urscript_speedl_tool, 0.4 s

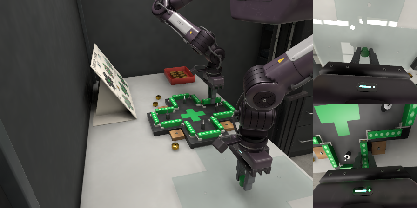R 225 460 893, 0 100 0, -21 0 98, 17. L 210 473 431, 0 100 0, -20 0 98, 25. Base. Camera 511, -3 46 89, 100 6 0

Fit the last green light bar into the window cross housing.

speedl(in_tool([0.000, 0.001, 0.012, 0.00, 0.00, 0.00]), a=5) # right
rq_move(235) # right
speedl(in_tool([0.000, 0.000, 0.000, 0.00, 0.00, 0.00]), a=5) # left
rq_move(254) # left
set_base([0.000, 0.000, 0.000])
